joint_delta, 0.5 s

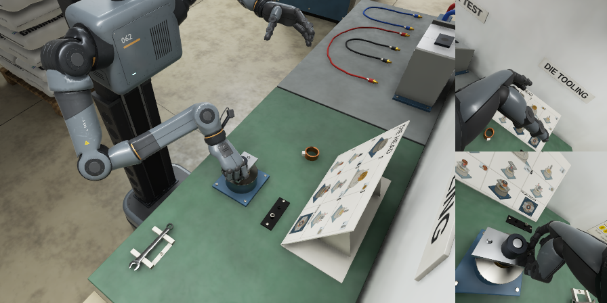R joints 18 24 -55 115 -8 -95 75, 480 -44 92, 1 0 -100, 97 -24 1, 4, tips 17 32 108, 25 61 108, 6 43 70, -13 40 62. L joints 169 21 145 144 -55 -71 -61, 467 229 445, 61 -75 -27, -78 -62 -3, 96, tips 17 13 122, 29 -106 123, 6 -107 125, -18 -107 121. Torso joints 727. Base. Camera 871 -519 918, -43 50 -76, 78 63 -3

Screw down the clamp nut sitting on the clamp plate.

R533683522573778787136496t502515494i499488494m500500502r500500502 L502499499500499501502500 T499 B500500500
